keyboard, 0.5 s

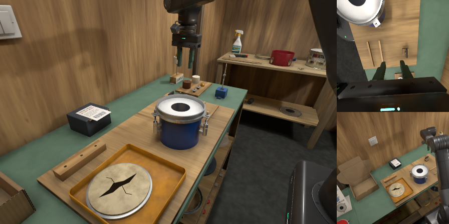R 74 197 763, 0 100 0, -86 -1 51, 40. Base. Camera 1230, 1 49 87, 100 -2 0

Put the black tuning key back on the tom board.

> d21 r24 s23
